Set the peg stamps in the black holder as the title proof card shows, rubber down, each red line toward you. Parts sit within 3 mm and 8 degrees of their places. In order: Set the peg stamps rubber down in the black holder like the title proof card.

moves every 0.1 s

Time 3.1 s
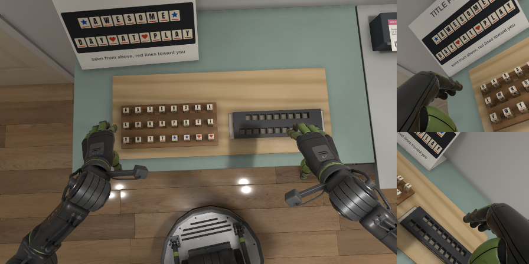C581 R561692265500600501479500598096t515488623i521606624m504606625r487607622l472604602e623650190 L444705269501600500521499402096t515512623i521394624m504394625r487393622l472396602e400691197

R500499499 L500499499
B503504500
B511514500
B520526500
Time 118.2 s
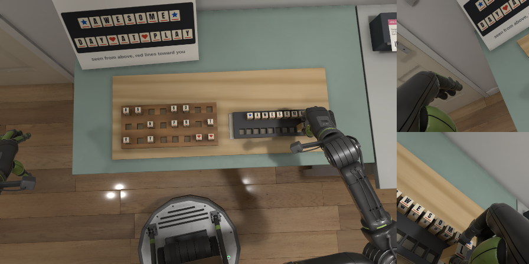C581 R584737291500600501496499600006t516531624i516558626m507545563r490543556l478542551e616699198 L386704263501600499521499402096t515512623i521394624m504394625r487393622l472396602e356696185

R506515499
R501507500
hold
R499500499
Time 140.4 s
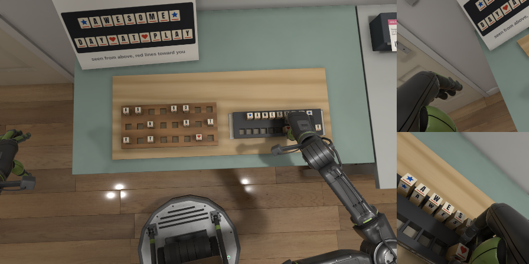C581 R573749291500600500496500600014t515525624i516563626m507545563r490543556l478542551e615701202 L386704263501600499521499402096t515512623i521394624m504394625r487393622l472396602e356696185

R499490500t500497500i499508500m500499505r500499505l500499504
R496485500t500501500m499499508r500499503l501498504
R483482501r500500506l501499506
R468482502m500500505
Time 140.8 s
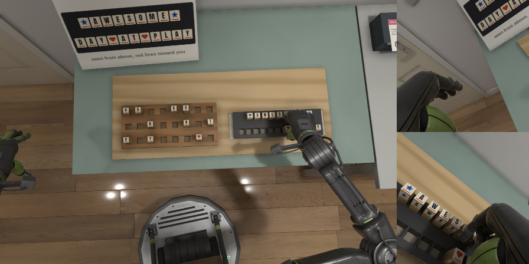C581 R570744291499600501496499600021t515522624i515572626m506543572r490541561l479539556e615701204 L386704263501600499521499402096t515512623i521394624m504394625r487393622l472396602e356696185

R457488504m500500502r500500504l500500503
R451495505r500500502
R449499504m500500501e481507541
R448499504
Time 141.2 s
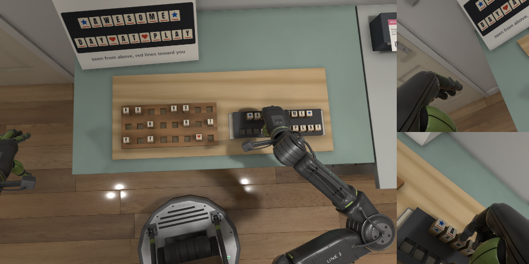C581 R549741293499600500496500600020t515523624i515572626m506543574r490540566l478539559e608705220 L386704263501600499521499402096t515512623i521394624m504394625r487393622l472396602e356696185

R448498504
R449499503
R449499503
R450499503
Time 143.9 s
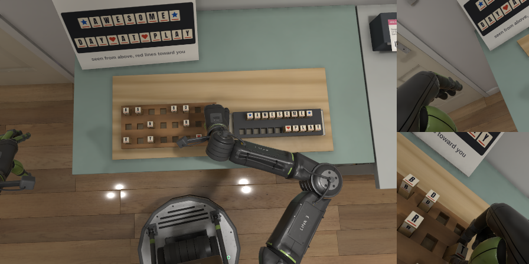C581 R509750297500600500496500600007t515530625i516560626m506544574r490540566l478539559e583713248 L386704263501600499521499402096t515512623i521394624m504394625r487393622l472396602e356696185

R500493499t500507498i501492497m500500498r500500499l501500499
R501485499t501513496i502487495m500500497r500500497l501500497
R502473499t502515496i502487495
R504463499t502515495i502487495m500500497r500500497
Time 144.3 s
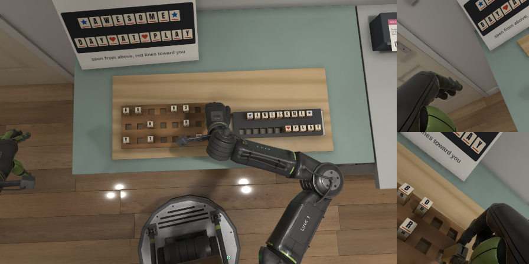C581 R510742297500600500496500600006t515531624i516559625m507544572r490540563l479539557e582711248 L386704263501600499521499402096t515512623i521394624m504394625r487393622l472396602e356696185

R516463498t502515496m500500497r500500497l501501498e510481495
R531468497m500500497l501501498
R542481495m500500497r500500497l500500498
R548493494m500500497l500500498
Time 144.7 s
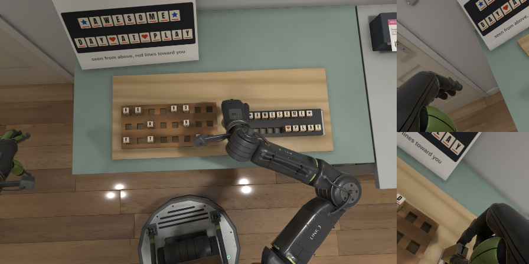C581 R524731295500600501496499600005t515531624i516559625m507544568r490540560l479540554e591704242 L386704263501600499521499402096t515512623i521394624m504394625r487393622l472396602e356696185

R550499494m500500497r500501497l500500498
R550499494
R550500494m500500497r500501498l500501498
R549500494
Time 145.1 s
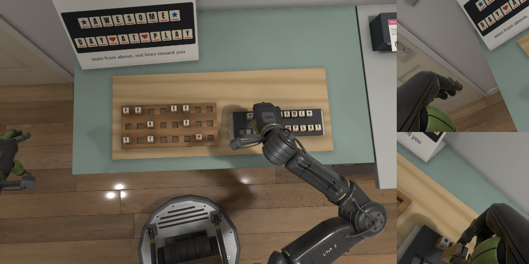C581 R546731293500600501496499600005t515531624i516559625m507544565r490541557l479540552e605704226 L386704263501600499521499402096t515512623i521394624m504394625r487393622l472396602e356696185

R549504494m500501498r499501498
R547509494
R538516495m500501499r499501499l500501499
R527520496
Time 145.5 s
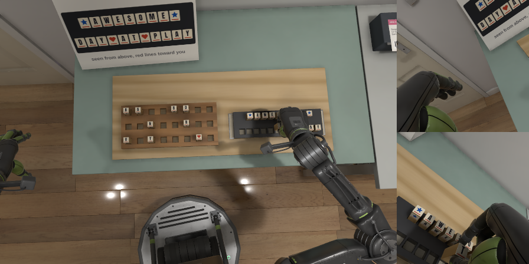C581 R565737291500600501496499600006t515531624i516559625m507545563r490542556l478541551e613703209 L386704263501600499521499402096t515512623i521394624m504394625r487393622l472396602e356696185

R514518498
R505514499
R500507499
hold
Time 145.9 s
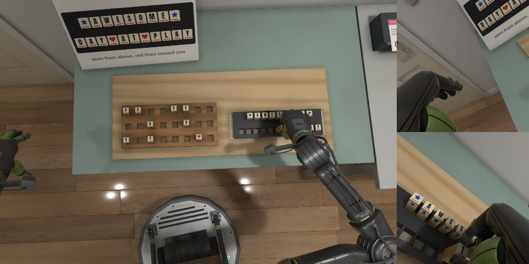C581 R567742290500600501496499600006t515531624i516559625m507545563r490542556l478542551e614703205 L386704263501600499521499402096t515512623i521394624m504394625r487393622l472396602e356696185

R500499499
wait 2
R500501500
R500504500
R500505499
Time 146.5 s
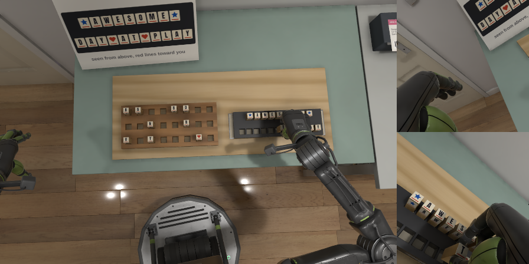C581 R567743290500600501496499600006t515531624i516559625m507545563r490542556l478542551e614703205 L386704263501600499521499402096t515512623i521394624m504394625r487393622l472396602e356696185

R500505499
R499504499
R499504499
R500505499
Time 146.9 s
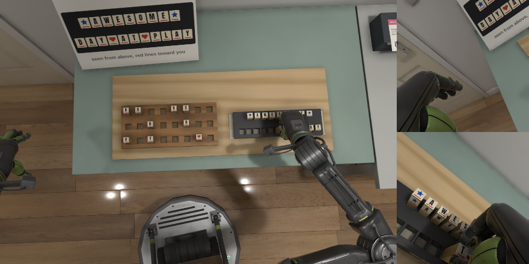C581 R567745290500600501496499600006t515531624i516559625m507545563r490542556l478542551e614703205 L386704263501600499521499402096t515512623i521394624m504394625r487393622l472396602e356696185

R500505499
R500504500
R500504500
R500505499
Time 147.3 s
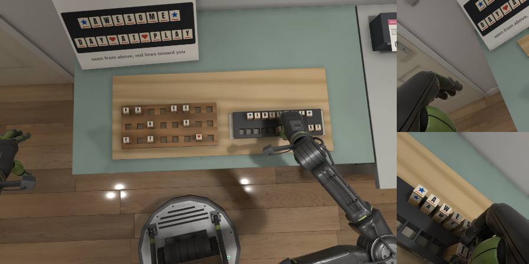C581 R568748290500600501496499600006t516531624i516559625m507545563r490542556l478542551e615703205 L386704263501600499521499402096t515512623i521394624m504394625r487393622l472396602e356696185

R499504499
hold
hold
hold
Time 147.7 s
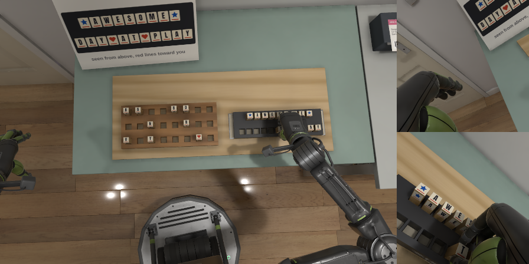C581 R567749290500600501496499600006t516531624i516559625m507545563r490542556l478542551e615703205 L386704263501600499521499402096t515512623i521394624m504394625r487393622l472396602e356696185

hold
hold
hold
R499500499
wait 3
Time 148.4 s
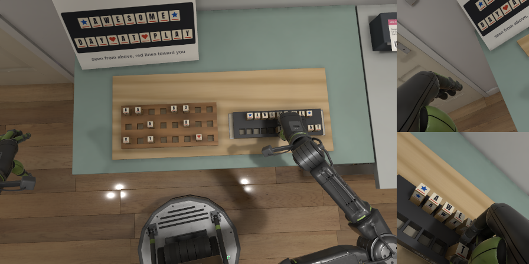C581 R567749290500600501496499600006t516532624i516559625m507545563r490542556l478542551e615703205 L386704263501600499521499402096t515512623i521394624m504394625r487393622l472396602e356696185

R500501500t501508498i501492498
Rt500501500i500499500
Rt500498500i500502500
Rt500496500i500504500
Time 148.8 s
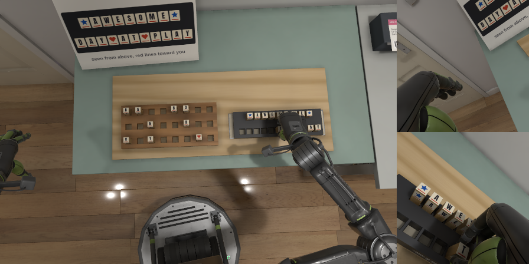C581 R567749290500600501496499600008t515530624i515561626m507545563r490542556l478542551e614703205 L386704263501600499521499402096t515512623i521394624m504394625r487393622l472396602e356696185

R500498499t500491500i500510500m500500502r500499502l500499501
R500495499t500491500i499510500m500498504r500499504l500499503
R499489500t500496500i500506500m500499508l501498506
R496485500i500502500m500498508r500499506
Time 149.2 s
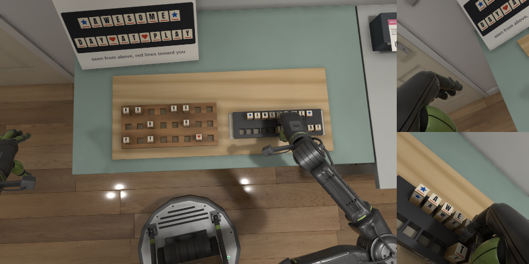C581 R567747290500600501496499600021t515522624i515571626m507544567r490541559l478540554e614703205 L386704263501600499521499402096t515512623i521394624m504394625r487393622l472396602e356696185

R484482502m499500506l500500502
R469482504m499500504r500499505l500500502e492503525
R458489506r500500502e487503535
R452495507r500500502
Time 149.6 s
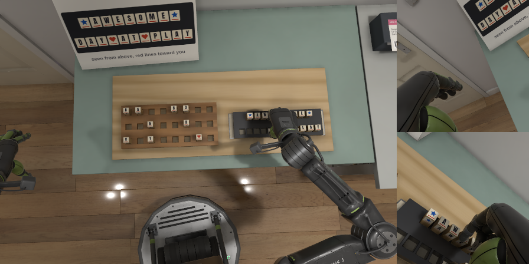C581 R555741292500600501496499600020t515523624i515571626m506543574r490540565l478540557e611704215 L386704263501600499521499402096t515512623i521394624m504394625r487393622l472396602e356696185

R449498506l501500502
R450499506
R450498506
R451498506
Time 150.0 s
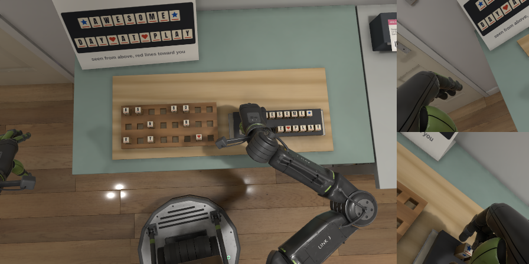C581 R533741295500600500496500600020t515523624i515571626m506543574r490540566l479539559e599708233 L386704263501600499521499402096t515512623i521394624m504394625r487393622l472396602e356696185

R450499506
R450499506e462500534
R450499505
R451499505
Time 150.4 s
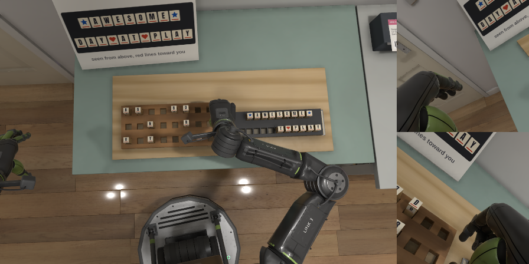C581 R510741298500600500496500600020t515523624i515571626m506543574r490540566l479539559e582709249 L386705263501600499521499402096t515512623i521394624m504394625r487393622l472396602e356696185

R451499506
R450499506
R451499506
R451499506e452495515
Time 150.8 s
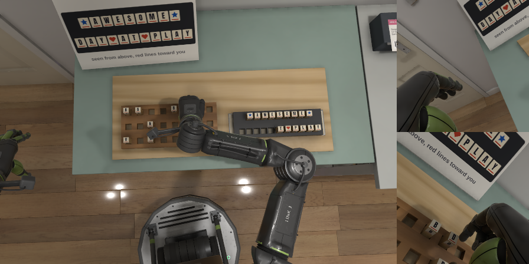C581 R488741302500600500496500600020t515523624i515571626m506543574r490540566l479539559e562709258 L386704263501600499521499402096t515512623i521394624m504394625r487393622l472396602e356696185

R451498506
R451498506
R452499505
R452500506
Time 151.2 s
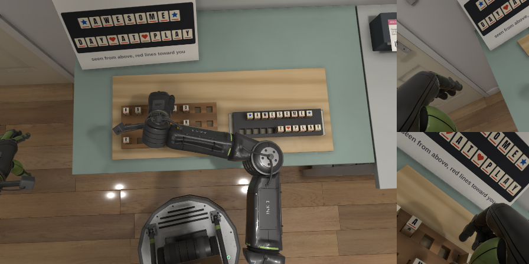C581 R466741305500600499496501600020t515523624i515571626m506543574r490540566l479539559e540707262 L386704263501600499521499402096t515512623i521394624m504394625r487393622l472396602e356696185

R458502505
R465504504
R478506503e475498497
R490508501
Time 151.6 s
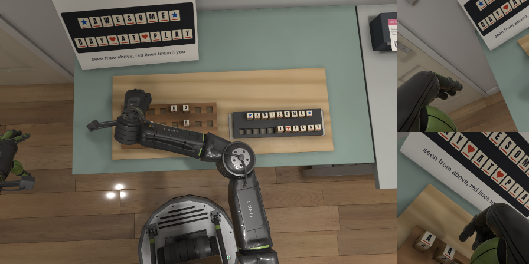C581 R450743307500600499496501600020t515523624i515571626m506543574r490540566l479539559e524707261 L386704263501600499521499402096t515512623i521394624m504394625r487393622l472396602e356696185

R497505500
hold
hold
hold
hold
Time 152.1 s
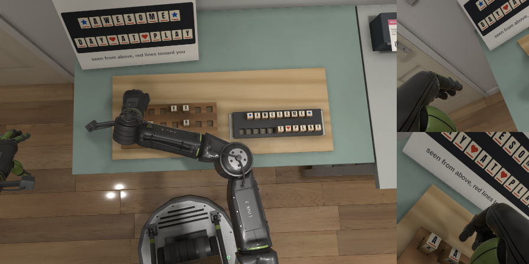C581 R449745307500600500496500600020t515523624i515571626m506543574r490540566l479539559e523707261 L386704263501600499521499402096t515512623i521394624m504394625r487393622l472396602e356696185

hold
R503498499
hold
hold
hold
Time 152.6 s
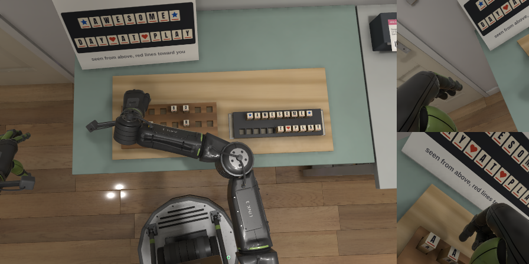C581 R449745307500600500496500600020t515523624i515571626m506543574r490540566l479539559e524707261 L386704263501600499521499402096t515512623i521394624m504394625r487393622l472396602e356696185

R501505499t500505500i500494500
R501511499500501500500
R502512499i500494500
R501510499t500504500i500493500
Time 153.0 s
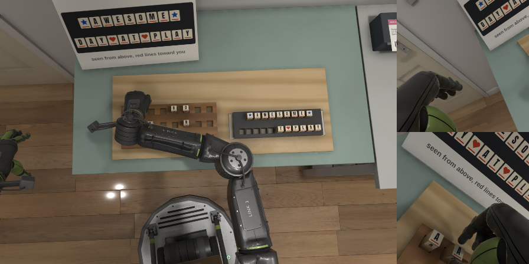C581 R449749307500600500497500600012t516527624i516566626m506543574r490540566l479539559e523709261 L386705263501600499521499402096t515512623i521394624m504394625r487393622l472396602e356696185

R501505500t499504500i500493500
Rt499504500i500493500
Rt500504500i501493500
R501498499t501504499i501494498
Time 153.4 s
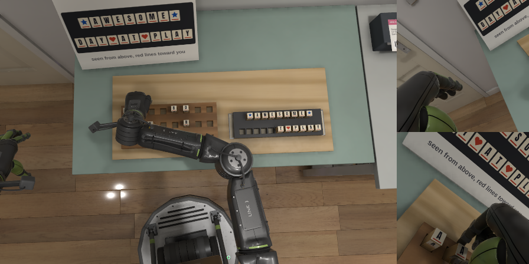C581 R449750307500600500497500600007t515530625i516560627m506543574r490540566l479539559e523710260 L386704263501600499521499402096t515512623i521394624m504394625r487393622l472396602e356696185

R501492499t502510497i502489496m500500497r500500497l500500498
R502482499t501515495i502485494
R503468499t501515495i502486495m500500497r500500497l501500497
R508460498t501516495i502485494m500500497r500500497
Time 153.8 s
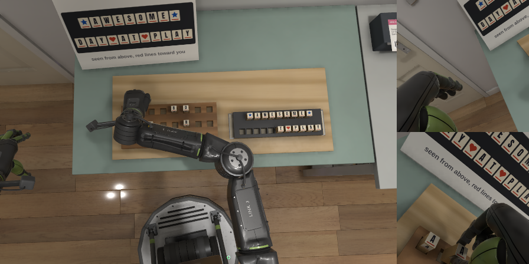C581 R449743307500600500497500600006t515531624i516558626m506544572r490540563l479540557e523707261 L386705263501600499521499402096t515512623i521394624m504394625r487393622l472396602e356696185

R523463496m500500497l501501498e519482504
R539472494m500500497r500500497l500500498e535488505
R549486493e545498503
R553495492m500500497r500501497l500500498e549503500
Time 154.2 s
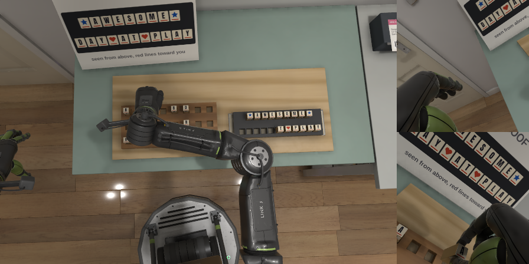C581 R464731305500600500497500600006t515531624i516558626m506544568r490540560l479540554e537702262 L386704263501600499521499402096t515512623i521394624m504394625r487393622l472396602e356696185

R554500491e551505496
R554500491
R554500492m500500497r500501498l500501498
R554500492
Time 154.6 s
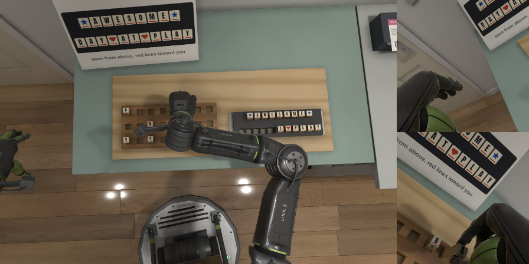C581 R487731301500600501497499600006t515531624i516558626m506544566r490541558l478540553e560704259 L386704263501600499521499402096t515512623i521394624m504394625r487393622l472396602e356696185

R554499491
R553500491m500501498r500501499l500501499e547501478
R554499492e547500474
R554499492e546501470
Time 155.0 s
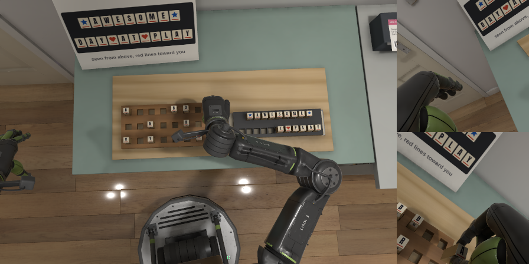C581 R511731298500600501497499600006t515531624i516558626m506545563r490542556l478542551e581705249 L386704263501600499521499402096t515512623i521394624m504394625r487393622l472396602e356696185

R554500491e542499467
R553499492
R553499492
R553500492
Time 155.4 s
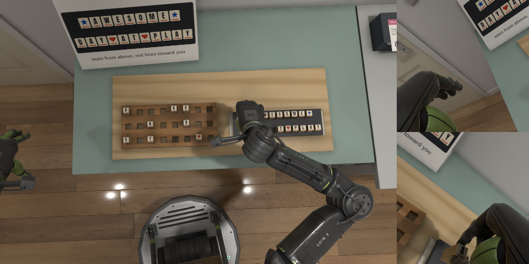C581 R535731294500600501497499600006t515531624i516558626m506545563r490542556l478542551e600705233 L386704263501600499521499402096t515512623i521394624m504394625r487393622l472396602e356696185

R552503492
R550507492
R542514493
R532520494
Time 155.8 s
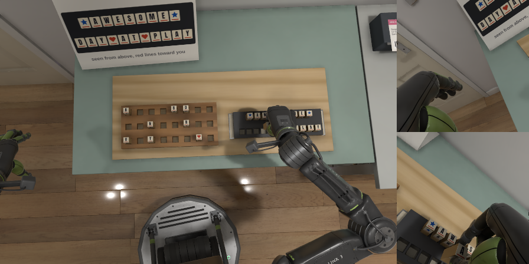C581 R556735291500600501497499600006t515531624i516558626m506545563r490542556l478542551e611703215 L386704263501600499521499402096t515512623i521394624m504394625r487393622l472396602e356696185

R518520496
R507516498
R501508499
R500502499500500500500
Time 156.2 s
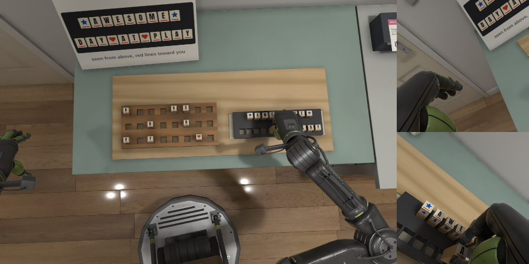C581 R561742290500600501497499600006t515531624i516558626m506545563r490542556l478542551e613703209 L386704263501600499521499402096t515512623i521394624m504394625r487393622l472396602e356696185

hold
hold
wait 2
R499499500
R498499500
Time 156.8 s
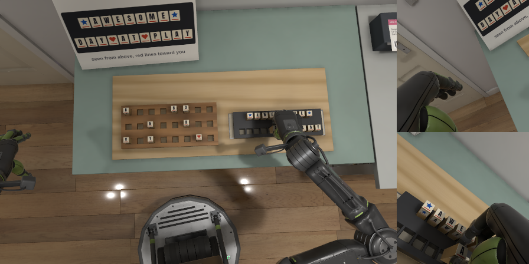C581 R561742290500600500497500600006t515531624i516558626m506545563r490542556l478542551e613703209 L386704263501600499521499402096t515512623i521394624m504394625r487393622l472396602e356696185

hold
hold
hold
R500500499
R500502500
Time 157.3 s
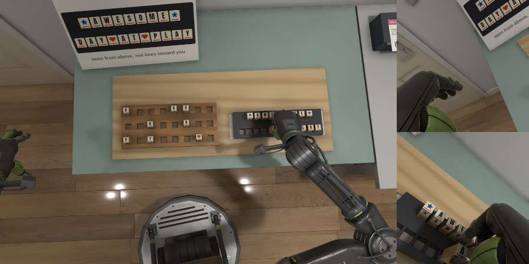C581 R561742290500600500497500600006t515531624i516558626m506545563r490542556l478542551e613703210 L386704263501600499521499402096t515512623i521394624m504394625r487393622l472396602e356696185

R500504500
R500505500
R501505499
R501504499
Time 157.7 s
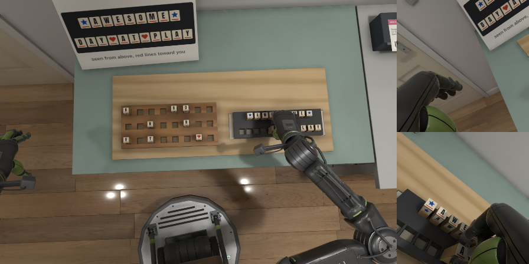C581 R561745290500600500497500600006t515531624i516558626m506545563r490542556l478542551e613703209 L386704263501600499521499402096t515512623i521394624m504394625r487393622l472396602e356696185

R500504499t503515496i503485495r499501500
R499505499
R499505499
R500504499
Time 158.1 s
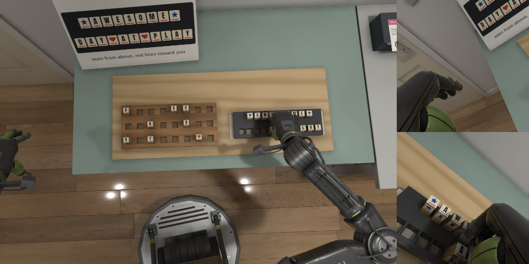C581 R561747290500600500497500600006t516531624i517559626m506545563r489543556l478542551e613703209 L386704263501600499521499402096t515512623i521394624m504394625r487393622l472396602e356696185

R500504500
R500504500
R499502499
hold
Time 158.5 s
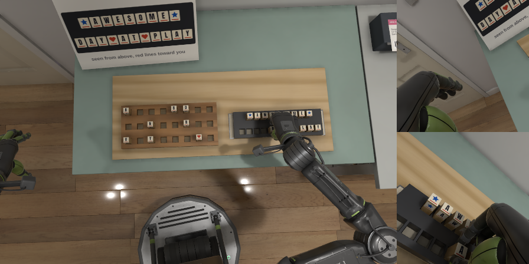C581 R561749290500600501497499600006t516531624i517559626m506545563r489543556l478542551e613704209 L386704263501600499521499402096t515512623i521394624m504394625r487393622l472396602e356696185

hold
Rt501513496i501487495
R500500499t500506499i500494499
Rt500499500i500501500
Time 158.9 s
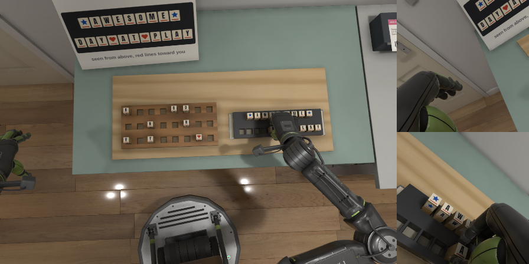C581 R561749290500600501497499600007t516531624i516559626m506545562r489543556l478542551e613704209 L386704263501600499521499402096t515512623i521394624m504394625r487393622l472396602e356696185

Rt500497500i500503500
R500499500t500495500i500504500
R500496500t500490500i500513499m500499504r500498503l501499503
R499490500t499493500i499510499r501497504l500499503
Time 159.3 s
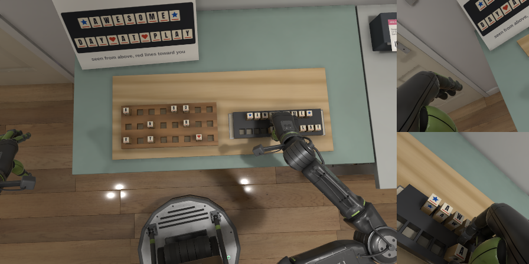C581 R561748290500600500497500600018t516523625i516568626m506544564r490542558l478541552e613704209 L386704263501600499521499402096t515512623i521394624m504394625r487393622l472396602e356696185

R496486499t499497500m500499508r500498507l501498506
R485482498i499501500m500499507r500499505l500499503
R471482496m500500506r500500504l500500503
R459488495t500501500m500500503l500500502
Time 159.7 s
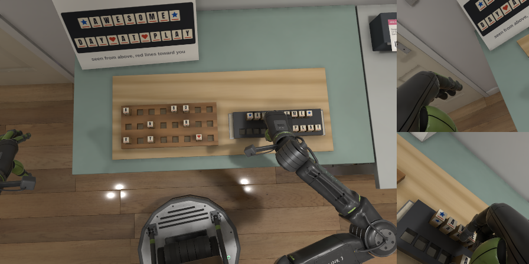C581 R552741289500600500497499600021t515522625i515572626m506543572r490540564l478540557e611705214 L386704263501600499521499402096t515512623i521394624m504394625r487393622l472396602e356696185

R452494495m500500502r500500502e482507536
R450498494r500500502e478506538
R450499494l501500501e474506539
R450499493
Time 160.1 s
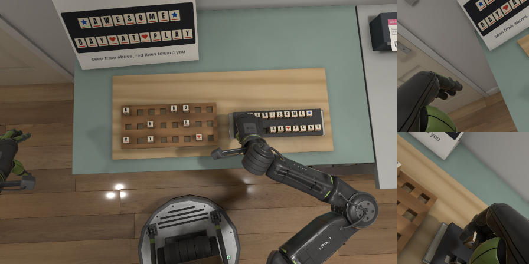C581 R530741287500600500497500600020t515523625i515571626m506543574r490540566l479540558e602707230 L386704263501600499521499402096t515512623i521394624m504394625r487393622l472396602e356696185

R451499494
R451499494l500499501
R452500494
R457502494
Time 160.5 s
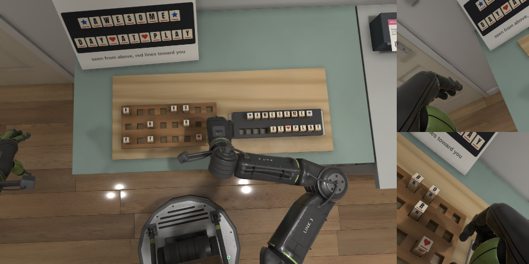C581 R508741285500600500497500600020t515523625i515571626m506543574r490540566l479539559e585710246 L386704263501600499521499402096t515512623i521394624m504394625r487393622l472396602e356696185

R465505495501500500500e469502520
R478507496
R490508497
R497506498
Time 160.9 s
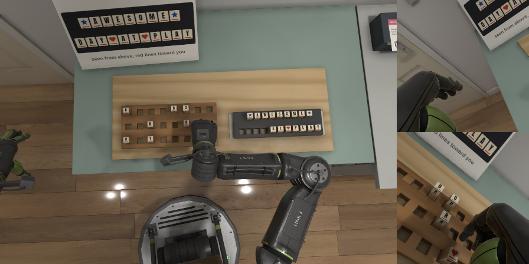C581 R500745284500600501497499600020t515523625i515571626m506543574r490540566l478539559e575712252 L386704263501600499521499402096t515512623i521394624m504394625r487393622l472396602e356696185

hold
hold
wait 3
R502499500
hold
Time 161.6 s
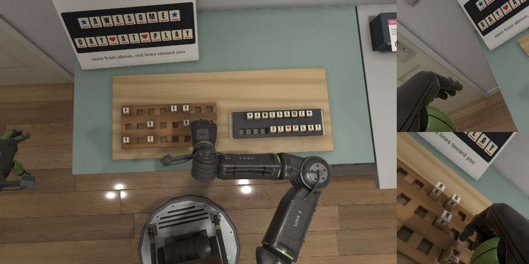C581 R500745284500600501497499600020t515523625i515571626m506543574r490540566l478539559e575712252 L386704263501600499521499402096t515512623i521394624m504394625r487393622l472396602e356696185

R502499499
hold
hold
R501505499500499500500t500505500i500494500
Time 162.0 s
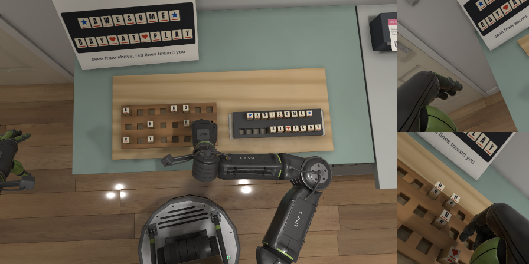C581 R500745284500600501497499600020t515523625i515571626m506543574r490540566l478539559e576712252 L386704263501600499521499402096t515512623i521394624m504394625r487393622l472396602e356696185

R501511499
R501512499t500505500i500494500
R500510499t500505500i500494500
Rt500505500i500494500
